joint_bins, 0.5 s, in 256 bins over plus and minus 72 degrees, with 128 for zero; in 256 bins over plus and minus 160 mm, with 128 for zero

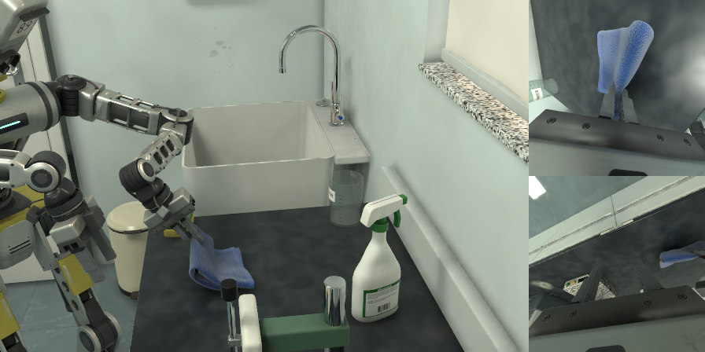R joints 112 25 -116 78 -71 60 -167, 578 -95 196, 28 20 -94, -58 82 0, 60. L joints 73 29 -81 93 -135 101 15, 534 178 93, 37 38 -85, -60 -60 -53, 9. Torso joints 407. Camera 1418 -598 829, -58 68 -45, 77 64 -4

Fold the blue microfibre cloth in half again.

128 128 128 128 128 128 128 140 135 113 91 135 128 126 166 11 129
